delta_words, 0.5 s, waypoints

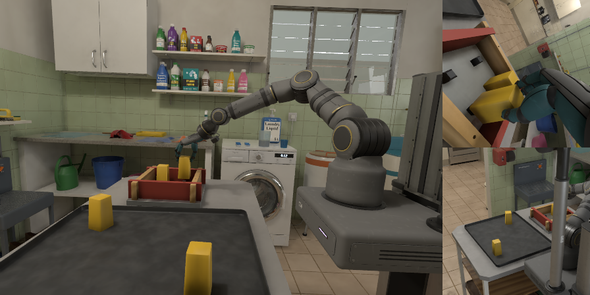R -129 191 935, -12 96 25, -99 -12 -5, 38, tips 12 22 106, 20 73 108, 2 71 109. Base. Camera 325, 1 15 99, 100 -4 0

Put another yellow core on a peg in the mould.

R down 26 tipaway 0 close 15t501510497i500495499m500495499 B500500500
